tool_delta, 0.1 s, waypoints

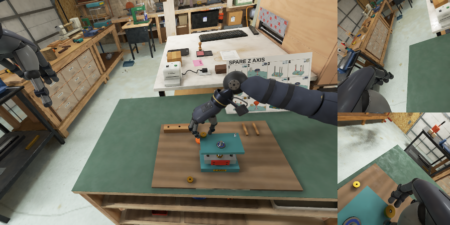R 74 473 414, 2 100 1, -100 2 -8, 32, tips 15 23 124, 24 70 126, 6 70 125, -10 41 64, -21 39 59. L -287 149 300, 0 100 0, 44 0 -90, 96, tips 15 12 123, 21 -106 124, 4 -106 125, -13 -107 122, -28 -104 102. Base. Camera 646, -9 64 76, 99 13 0

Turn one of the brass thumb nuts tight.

R500500502498500404499t500501500i500500500m500499500r500500501l500500500 L499500499 B500500501
